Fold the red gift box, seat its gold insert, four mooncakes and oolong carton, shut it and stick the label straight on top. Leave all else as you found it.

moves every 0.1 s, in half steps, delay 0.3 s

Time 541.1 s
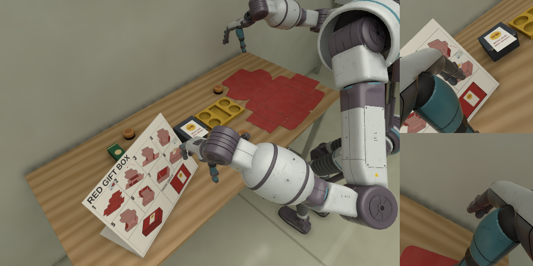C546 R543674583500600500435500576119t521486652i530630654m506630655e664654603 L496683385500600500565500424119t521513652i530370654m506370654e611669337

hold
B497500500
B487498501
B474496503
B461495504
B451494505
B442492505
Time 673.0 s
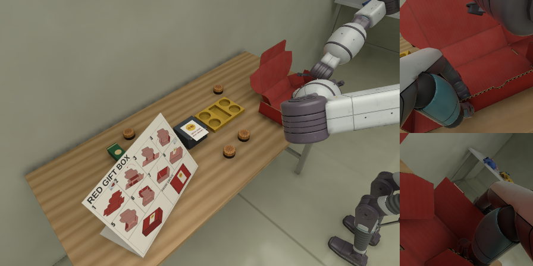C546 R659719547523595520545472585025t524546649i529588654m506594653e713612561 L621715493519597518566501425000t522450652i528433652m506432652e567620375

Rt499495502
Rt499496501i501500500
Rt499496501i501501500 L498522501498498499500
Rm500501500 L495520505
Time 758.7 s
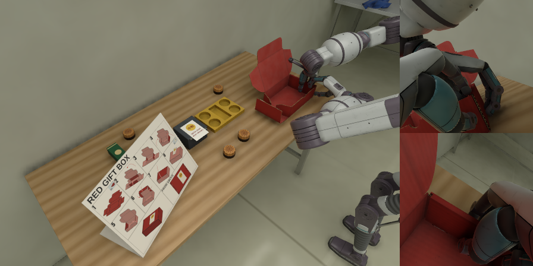C546 R637723545488599497568510573006t523546651i530572653m506573653e732648557 L648713528460568561546573450033t521467653i530410655m506417654e595671411

L490540507i499519497
Ri500493498m500499500 L488544507i499522497
L488542507i499526496
Li499529495
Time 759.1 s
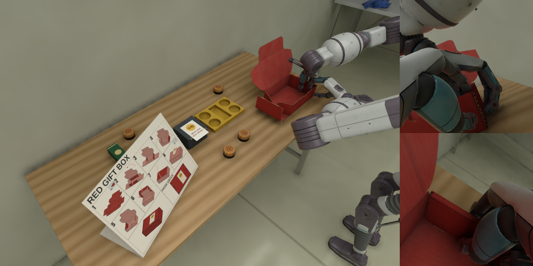C546 R637722545488599498568510573006t523547651i530573654m506573653e732648557 L649714528459566563546574451035t521467653i531405655m506417654e596671411

Li498533494
Li498536493
Rt499505499 L485534508i498519496m500501500
L486522506t501498500i499512498
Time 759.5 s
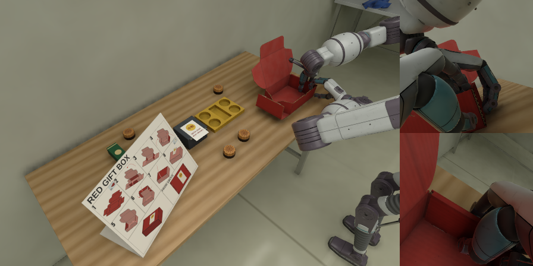C546 R637722545488599498568510573006t523547651i530573654m506573654e732648557 L649715528459565565545576453037t521467653i531402656m506417654e596672411

Ri500492498 L488508505t501495499m500501500e493488504
Rt499506498 L490492506i499512499e490484507
L495478505e490482507
L499472498i500507499e489486501
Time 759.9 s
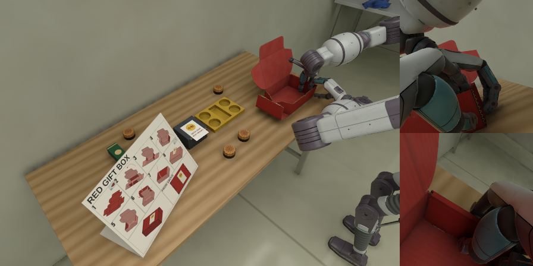C546 R637722545488599497568510573006t523547652i530572654m506573654e732649557 L649715528459565564545575452036t521466653i530402655m506418654e596672411

L502466486t500499500i501505499m500501500e489486495
L500470465t500498500m500502500e485488479
L495470445t500497499i500503499e479486463
L483472427t499503501i500501500m500500501e471482442
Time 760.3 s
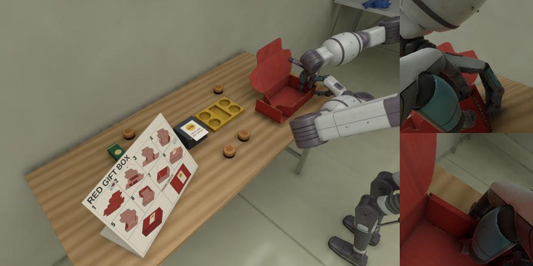C546 R637722545488599497568510573006t523546652i530572654m506573653e732648557 L648711528460568561547573449027t522463652i529413655m506418654e594669411

L473470420498500499500t499506501i500502500m500497500e465474432
L466474428495500496500i500501501e465468432
L465476447493500494500t500505501i500500501m500497500e468466443
L469480464490498491500t500504500i500498500m500497500e473468455
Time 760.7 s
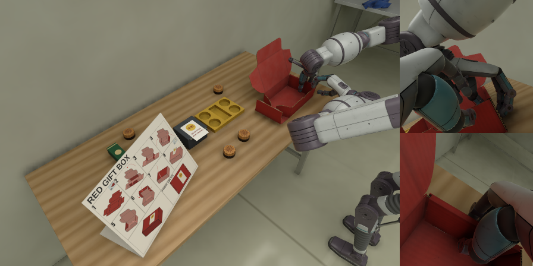C546 R637722545488599497568510573006t523546652i530571654m506573653e732648557 L646704516460569560547572448025t522462652i530415654m506419655e587665400

L474486474486498490500t500502500i500499500e479470465
L477488479487500488500t500504500i500496500m500496500e480470469
L475488478487500488500t500502500i500499500m500498500e480468469
L473488478485500487500t500505500i500496500m500496500e480468469
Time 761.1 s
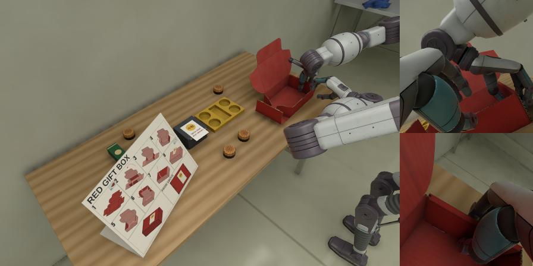C546 R637722545488599497568510573006t523546652i530571654m506573653e732648557 L640699506463573557550568445032t521468653i530416655m506416654e583660392

L475486478484500489500t500501500i500499500m500499500e481466470
L475486478486498490500t500504500i500496500m500496500e483466470
L477486479487498488500t500501500i500499500m500499500e483464470
L474488480487500488500t501505500i500495500m500496500e483464470
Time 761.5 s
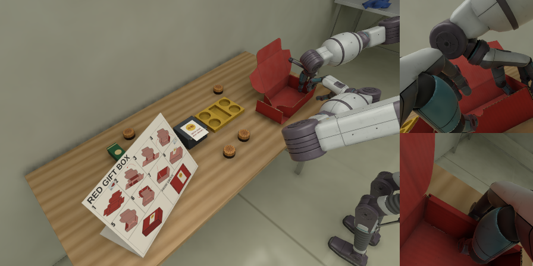C546 R637723545488599497568510573006t523546652i530571654m506573653e732648557 L635697500470582548556556438040t521472653i530412655m506411654e577651384

L476490481487500488500t501506500i500494500m500494500e483466470
L485494487
Lt500503500
L500500500498500499500
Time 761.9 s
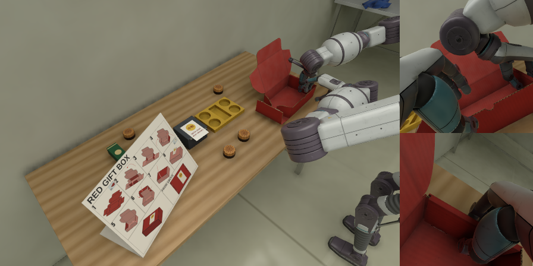C546 R637722545488599497568510573006t523546652i530571654m506573653e732648557 L631694496475588541559547435045t521475653i530409655m506409654e575646379

hold
hold
Rt500511497i499491496m500498499 L482504497497506495500t500501500i500499500m500499500
Rt501520493i499485494m500494498 L465506492497512489500
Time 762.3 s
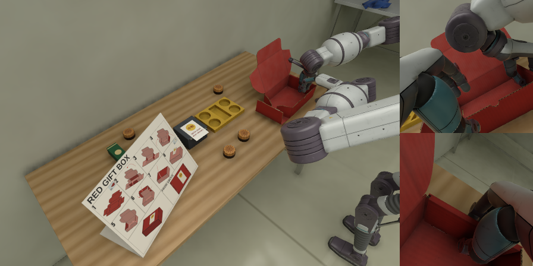C546 R637722545488599497568510573006t523546652i530571654m506573653e732648557 L629694494478590537561542433055t521480653i530404655m506404654e574643377

Rt501516495i499488495m500496498 L451504490496516484500t500502500i500498500m500499500
Rt500510497i500492497m500498499 L451504488496516484500m500499500
Rt500503499i500497499m500500499 L451502490498516485500t500502500i500498500m500499500e493444429
Rt500499500i500499500m500501500 L455504491498516485500m500499500
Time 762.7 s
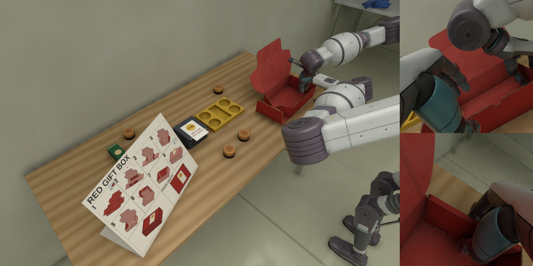C546 R637723545488599497568510573005t522546652i530571654m506572653e732648557 L626694494483591536560539430057t521480653i530403655m506403654e572640371

Ri500500499 L453504491496516484500t500502500m500498500
Ri500499500 L453504491496516484500i500499500
R500500500i500501500m500501500 L453504491497516482500t500502500i500498500m500498500
R500496500t500499500i500501500m500502500 L453504491496516484500
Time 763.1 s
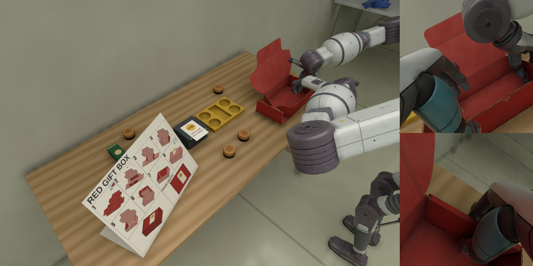C546 R637723545488599497568510573007t522545652i530572654m506572653e732648557 L617695492496593535555532423060t521482653i530402655m506402654e571629357

R500486500t500494500i500506500m500505500 L453504491496516484500m500499500
R500474500t500496500i500503500m500502501 L453504491496516484500t500501500i500499500m500499500e498454477
R500460500t500495500i500505500m500504501 L453504491496516484500t500502500i500499500m500499500
R500450500t499497501m500503501e499474510 L455504491496516484500m500499500
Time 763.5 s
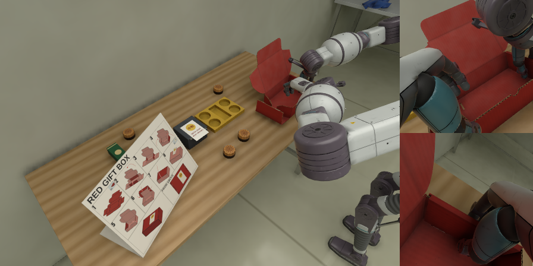C546 R637722545488599497567510573010t522544652i530573654m506574653e732648557 L608696490512594531548522415064t521484653i530400655m506400654e571619346

R498436499t499493501i500506501m500507501e499468512 L455504491496516484500t500502500i500498500m500498500
R498428501t500496501i500503501m500503501e495450517 L454504493496516484500
R500432500t500495500i500505500m500505500e492434523 L460506495496514486500t500502500i500498500m500498500
R499434502t500493500i500507500m500507500e489420526 L468504497497512489500t500501500
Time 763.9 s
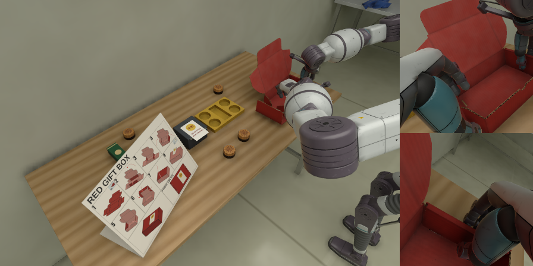C546 R637713545488599497567510573021t522538653i530579654m506579654e732643559 L599697488525593527540515410067t521486653i530399655m506399654e570609344

R500442500498500499500t500491500i500509500m500509500e490422522 L474504497496508491500
R499460502m500506500e492446512 L478500496
Re496474505 L490498499499502498500
hold
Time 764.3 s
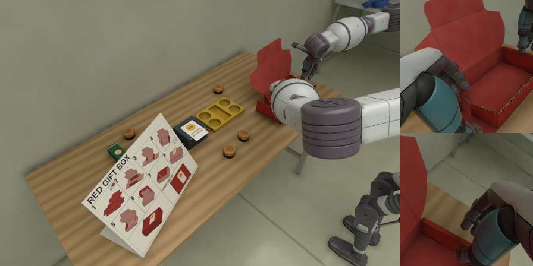C546 R637701545488599498567510573033t521532653i530585654m506585654e731633563 L593698486535591522533510406070t521487653i530397655m506397654e568599349

hold
hold
L500500500
hold
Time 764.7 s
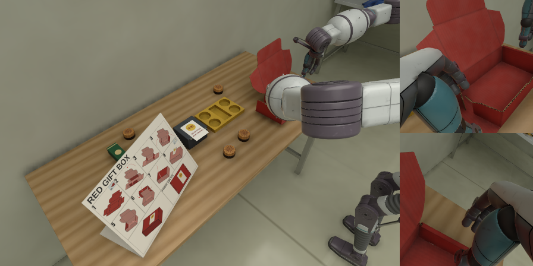C546 R637696545488599497567511573046t521525653i530591655m506591655e730626564 L590698486538590521531509405070t521487653i530397655m506397654e568593353

R501500498
R503498497
hold
hold
R501500498 L501500498500498500500
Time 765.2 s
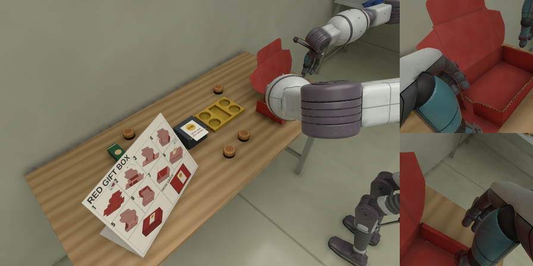C546 R637696545488599497567511573046t521525653i530591655m506591655e730626564 L590698486538590521531509405070t521487653i530397655m506397654e568592353

R501498496502492501500e499486504 L501498498498490501500
R502496492504484501500e500470506 L497496495498482501500
R503494490504480501500e502462509 L492494492497476503500
R503490488504476501500e504466507 L490490491497472503500
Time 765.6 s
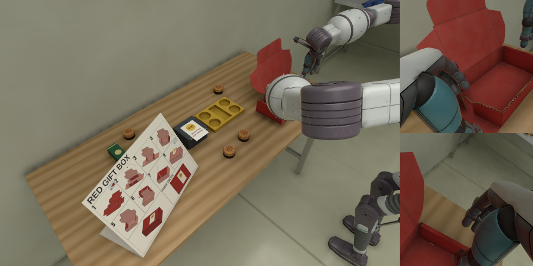C546 R637696544488599497566510574046t521525653i530591655m506591655e730625565 L590698486537591521533508406070t521487653i530397655m506397654e568595351

R504494487504472501500e510478507 L492492492495466505500
R504492487504468501500e515482506 L490488493495460505500
R506492487504468501500e517482507 L490488493494460507500
R506490485506468502500 L490488491494460507500
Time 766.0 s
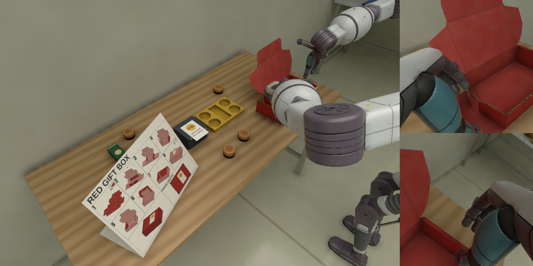C546 R638694542488599498555508583046t521525653i530591655m506591655e730620566 L588697485532592524548506413070t521487653i530397655m506396654e570603345

R505490483506468502500 L492488492495460505500
R504492485504468501500 L492490492493460504500
R504492487504468501500 L491492493492460506500
R506492487506468502500e523480508 L491492493492462506500
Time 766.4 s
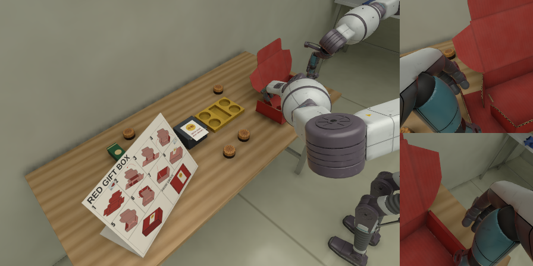C546 R639692539487599499534505594046t521525653i530591655m506591655e734616567 L586694483521594528571505430070t521487653i530397655m506396654e571608341

R504494485505466504500e523480508 L493492494491462504500
R502494484503466503500e525482507 L495494495490462499500t500501500
R503498482501468502500e529490506 L497496497491464493500
R501502482499468504500e530492504 L499496502494468486500i500499500m500499500
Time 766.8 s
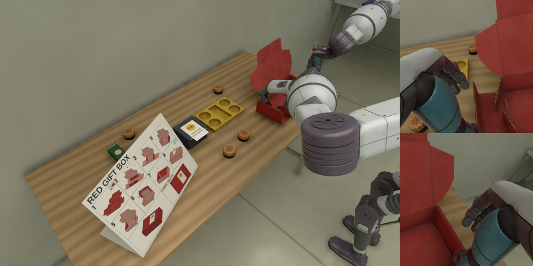C546 R640691536486599500508501600046t521525653i530591655m506591655e738612569 L583691481509595528589505455070t521487653i530397655m506396654e570611346

R502508480498468506500e534496505 L502500501493470479500
R499508481498468506500e536498506 L504500501492470475500t500502500i500498500m500498500
R497506481496468505500e536498506 L501498502493470473500t500501500i500499500m500499500
R499508483496468505500e536498506 L501500502495470474500t500502500i500498500m500498500
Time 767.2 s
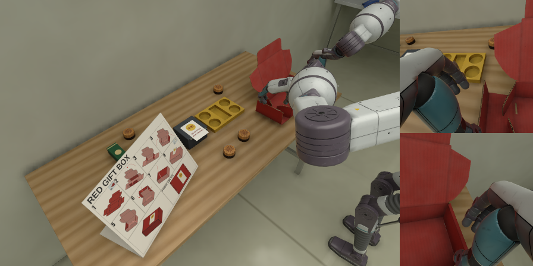C546 R640691532485599498488500599046t521525653i530591655m506591655e742610570 L582691481510596527597497475071t521488653i530396655m506396654e569611352

R499510481496468505500e540498507 L501502502495470474500t500501500i500499500m500499500
R497508481496466507500e535498502 L501498502496472472500t500502500i500498500m500498500
R497508481496466507500 L501496502497472472500t500501500i500499500m500499500
R499510481496468505500 L502500501495472474500t500502500i500498500m500498500
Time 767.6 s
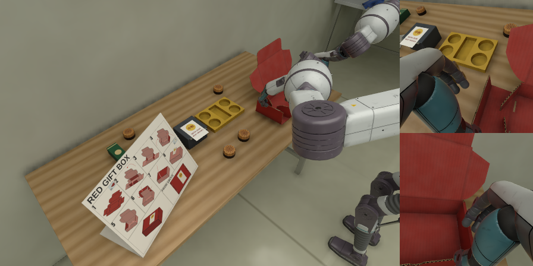C546 R639693528483598493465501594046t521525653i530591655m506591655e749609571 L583691481522594527598478497075t521489653i530395655m506394654e568611356

R499508481496468505500 L502502501495470474500t500501500i500499500m500499500
R497510482496470505500 L501510502497474474500t500502500i500498500m500498500
R498518485496472505500t500501500i500499500m500499500e523502500 L500524500498476477500t500501500i499500500m500499500
R499528489496480505500t500503500e516506500 L500548500499484481500t500503500i500497500m500498500
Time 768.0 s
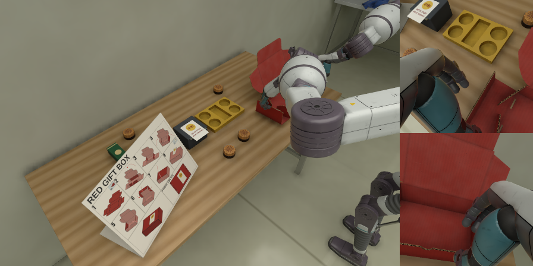C546 R639694524482598487444501583046t521525653i530591655m506591655e755609571 L584690482534589530590460518078t521491653i530393655m506393654e567612358

R498534491497486503500t500507499i500496499m500498499 L500574500500490485500i500498500m500498500
R499530496499492502500t500501500i500498500m500499500 L501568498500496492500
L498532499
L498502501502500501500
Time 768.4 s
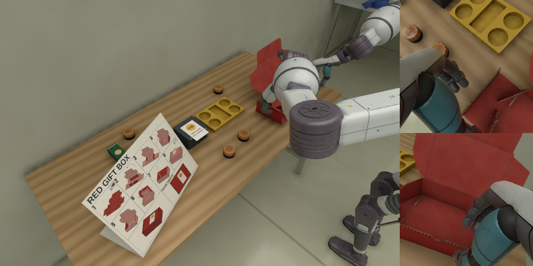C546 R638698521482597482430500572043t521527653i530590655m506590654e759610571 L585697482542583535579447531082t521493653i530391655m506391654e567614360

L502498499
hold
hold
hold
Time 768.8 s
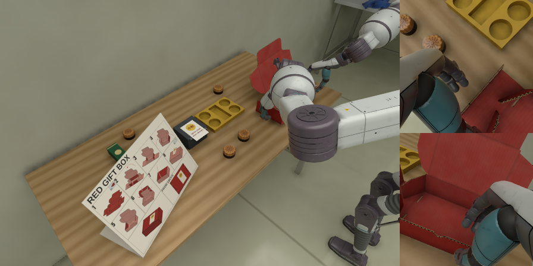C546 R638701520482597482429500570041t521528653i530589655m506590654e760612571 L585703482544582536577445532083t521494653i530390655m506390654e568618360

hold
hold
R498522501i500499500m500499500 L503516503504502495500i500499500e500500500
R498542501t500503500i500497500m500496500 L507532506505502491500t500502500i500498500m500498500
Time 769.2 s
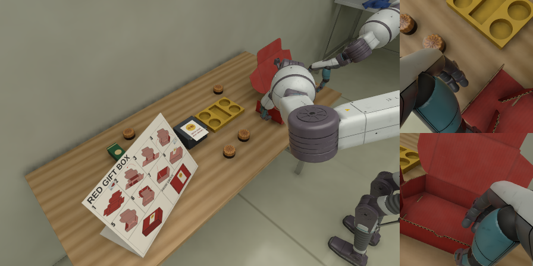C546 R638701520482597482429500570041t521528653i530589655m506590654e760612571 L585703482544582536577445532083t521494653i530390655m506390654e568618360

R498552499t501507499i500495499m500498499 L509542507505502489500t500504500i500496500m500496500
R498544501t500501500i500499500m500499500e495524496 L509540507505502489500t500502500i500499500m500499500
R498532501t500502500i500497500m500497500e495514496 L509540505508502488500t500504500i500497500m500497500
R500520500t500502500i500499500m500499500e497510497 L509536505507500490500
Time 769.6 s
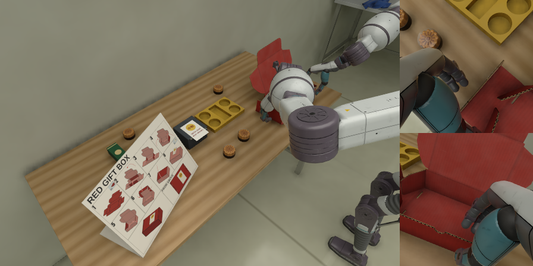C546 R638707520482597482429500570038t521529653i530587655m506587654e759614571 L586707483548580537575441530086t521495653i530389655m506389654e568619360

R500510500t501516497i500490498m500495499 L504524501504500493500
Rt500501500i500499500m500498500 L502510501m500499500
Rt500504500i500497500m500498500
Rt500510497i500493498m500495499
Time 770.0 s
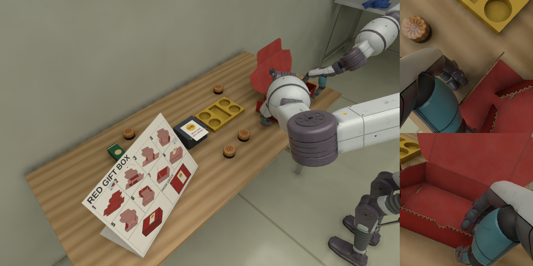C546 R637713521482597482429500570031t522533653i530583654m506585654e758618570 L588715484554574540570434526093t521499653i530385655m506385654e569623360

Rt499498501i500500501m500498501
Rt500499500i500500501m500499500
Rt499492503i500504502m500501501 Lm500499500
Rt500498501i500500501m500499500
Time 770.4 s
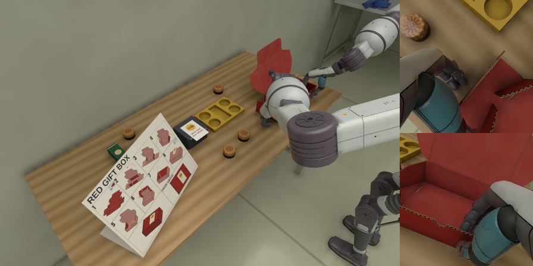C546 R637713521482597482429500570014t522544651i530576653m506580653e758619570 L588715484555573540570434526094t521500653i530385655m506385654e569623360

R500502500t500500501i500499500
Rt501509498i500493498m500496499
R500502500t500503500i500497499m500498500
R500502500t500502500i500498500m500499500
Rt501509497i500494498m500498499 Lm500498501
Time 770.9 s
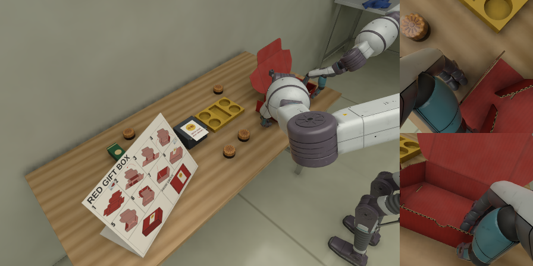C546 R637713521482597482429500570022t521537653i530579655m506580654e758619570 L588715484555574540570434526094t521500653i530385655m506385654e569623360

Rt500501500i500499500m500498500
Ri500500501m500496501
Rt499494502m500497501
R500502500t500503500i500498500m500499500 Lm500498500
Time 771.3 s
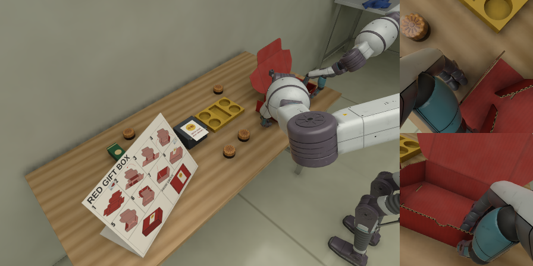C546 R637713521482597482429500570011t522544652i530573654m506577654e758619570 L588715484555574540570434526094t521500653i530385655m506385654e569623360

Rt501512496i500492497m500497498
Rt500502500i500498500m500497500
Rt500502500i500499500m500498500 Lm500498499
Rt501512496i500492497m500496498
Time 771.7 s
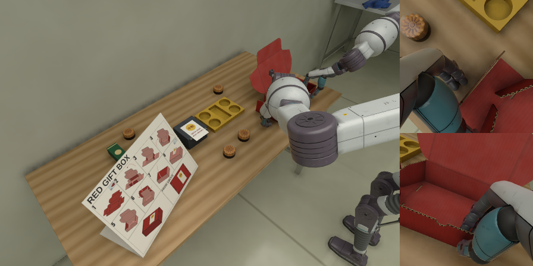C546 R638713521482597482429500570010t521543653i530573654m506574654e758619570 L588715484555574540570434526094t521500653i530385655m506385655e569623360

Rt503526489i499483493m500492496
Rt504528487i499481492m501491496
hold
Rt504526488 Lm500498500
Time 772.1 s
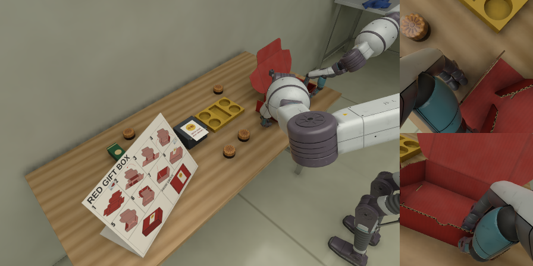C546 R638714521482597482429500570000t522550651i530569653m506570653e758619570 L588715484555574540570434526094t521500653i530385655m506385654e569623360

Ri501481492
hold
hold
R501506498
R501512498 Lm500498501
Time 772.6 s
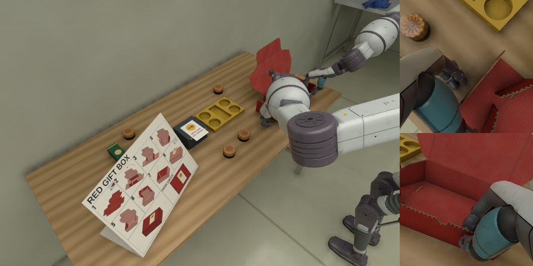C546 R638714521482597482429500570000t522551651i530568653m507569653e758619570 L588715484555574540570434526094t521500653i530385655m506385654e569623360

R501518498
R502522499 L500502500
R502522499
Lm500499500
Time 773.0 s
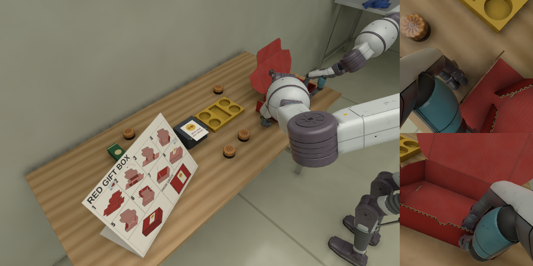C546 R638714521481597482429499570000t522551651i530568653m507569653e758620570 L588715484555574540570434526095t521500653i530385655m506384655e569623360

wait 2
L506502508
L512504516
L518502518
L517498515m499498500
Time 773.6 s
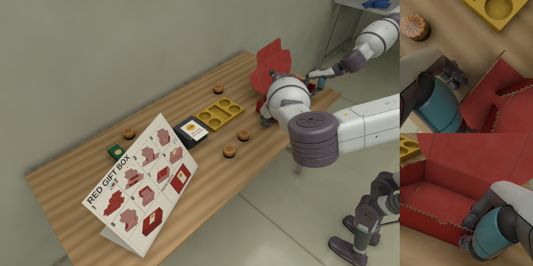C546 R638714521481597482429499570000t522551651i530568653m507569653e758620570 L588715484554574540570434526094t521500653i530385655m506385655e569623360

L516492509500500500500
L515486504499500502500t500499500m500501500
L518482501t500496501i500504501
L520480502499500502500t500494501i500507501m500502500
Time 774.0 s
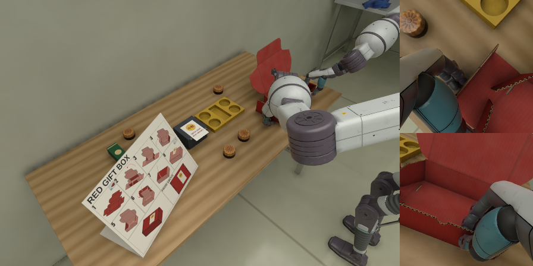C546 R638714521481597482429499570000t522551651i530568653m507569653e758620570 L591715486554574540571434526095t521500653i530385655m506384655e569624362

L525478501
L524478503499500502500m500501500
L518484503500500500500
Lt500498500i499508501
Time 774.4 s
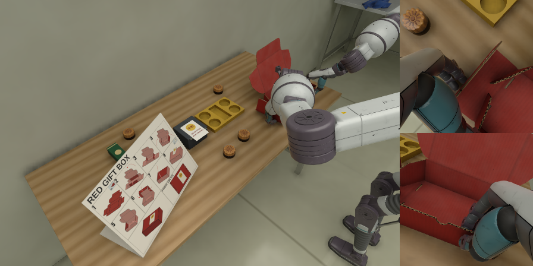C546 R638714520481597482429499570000t522551651i530568653m507569652e759620570 L595711486552576539572436527093t521496654i530380654m506385655e569623362

Lm500501500
Lt500505499i500502500m500500499
Li500502500
Lm500499500
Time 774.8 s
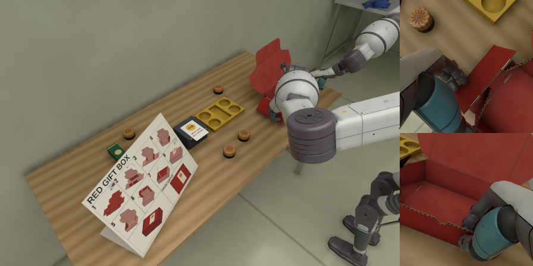C546 R638714520481597482429499570000t522551651i530568653m507569652e759620570 L597709485551576539573437528089t521494654i530383654m506385655e569623362

R501522498 L498500506501500498500t500500499i500504501m500502501
R503522497 L481498503499492498500t500499500i500502500m500501500
L464496502497486497500t500492501i500507501m500503500
R503522497 L454494502497484497500t501481501i500513501m500507500e497488497
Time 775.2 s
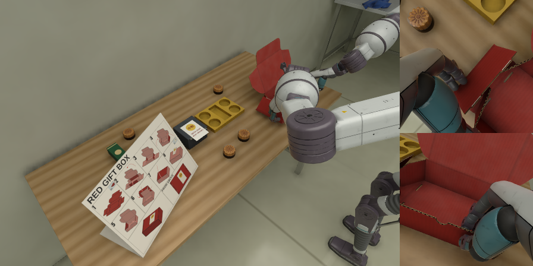C546 R638714520481597482429499570000t522551651i530568653m507569652e759620570 L597709486551576539572437528093t521498653i530383654m506385654e568623363

L458496501497484497500t501478500i500515501m500508500e498488499
L466498503499488498500t502473497i500519499m500511499
L473498507498490499500t499509499i501495499m500501500
L477504506498492499500t499515500i501493499m500500501
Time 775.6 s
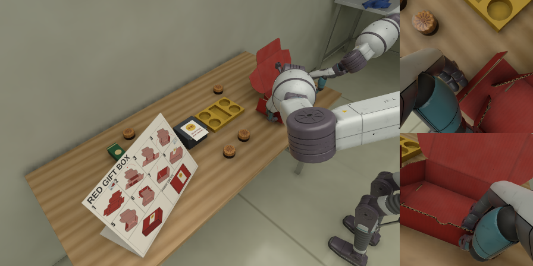C546 R638714520481597482429498570000t522551651i530568653m507569653e759621570 L592708486549576542569436534079t521490654i529391655m506389654e568622362

L479502509499492502500t499515501i500494500m500499501
L481504507499494502500t500503500
L481502509499494502500t500497500m500502500
L479502509498492499500t500496500i500504500m500505500
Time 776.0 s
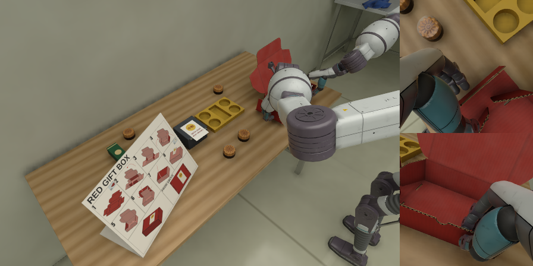C546 R638714520481597482429499570000t522551651i530568653m507569653e759621569 L586707487547576545565436541067t522483653i530396655m506395655e568621363

L479502509498492499500t500495500i500502500m500502500
L481502509500494500500t501485498i500509499m500505499
L481504509499494502500t500499500i500502500m500503500
L481506507499492502500t500499500i500504500m500505500
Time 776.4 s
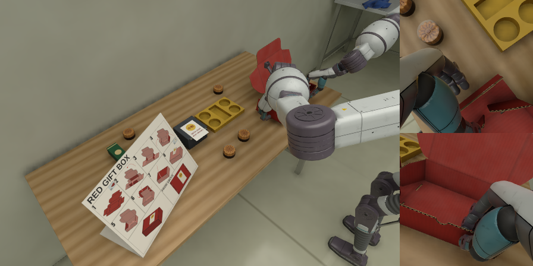C546 R638714520481597482429498570000t522551651i530568653m507569653e759621570 L582707488544577547564437544066t522484653i530398655m506398655e568621364

L483510508498492501500t499500501i500505500m500505500
L485520508493494502500i500505500m500505500
L489530511491494504500t500495499m500502499e497506532
L492540512489494503500t501484497i500510498m500506498e497508539
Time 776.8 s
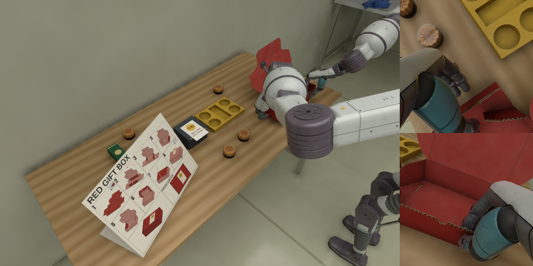C546 R638714520481597482429498570000t522551651i530568653m507569653e759621569 L578708490541577549562437548054t522479653i530404655m506404655e568622366

L497542512488496505500t500498500i500503500m500503500
L499536512488496505500t500497500i500503500
L501530511490496506500t500494499i500505499m500502500
L503520511490498506500t500495499i500504499
